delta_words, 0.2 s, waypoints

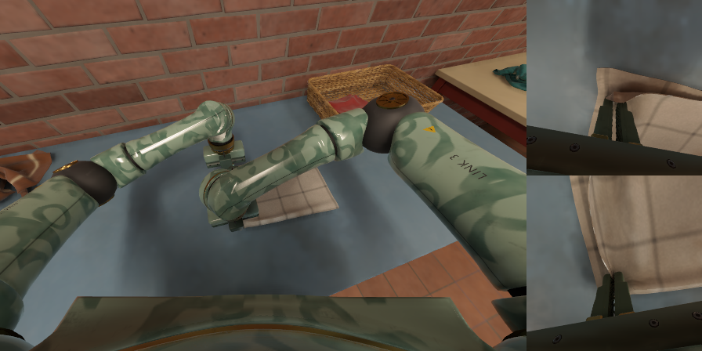R -73 481 175, -4 99 14, 97 0 26, 4. L -108 481 322, 3 99 -14, 97 1 24, 7. Base. Head 0 56. Camera 496, 0 83 56, 100 0 0

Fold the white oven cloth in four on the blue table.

R right 2 down 4 tipnear 1 tipright 1 close 4 L down 4 away 2 tipaway 0 open 1 B500500500
